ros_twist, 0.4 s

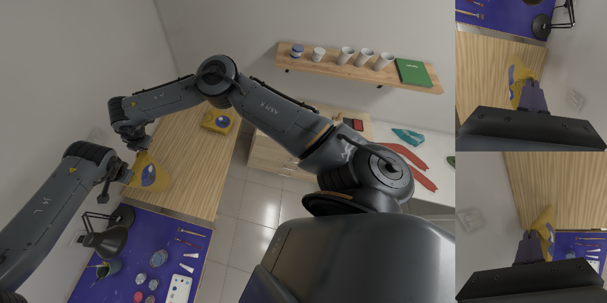R 688 -87 492, 34 12 -93, -88 -31 -36, 3. L 639 51 493, 33 12 -94, 88 31 35, 3. Base. Head -56 65. Camera 194 -50 1102, 24 -35 -90, -83 -56 0

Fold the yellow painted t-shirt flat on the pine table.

right_twist: {linear: {x: 0.116, y: 0.074, z: -0.008}, angular: {x: 0.07, y: -0.20, z: 0.00}}
right_gripper: {position: 0.002}
left_twist: {linear: {x: 0.116, y: 0.075, z: -0.007}, angular: {x: 0.07, y: -0.22, z: 0.00}}
left_gripper: {position: 0.002}
cmd_vel: {linear: {x: 0.000, y: 0.000}, angular: {z: 0.000}}
head: {pan: 0.00, tilt: 0.00}
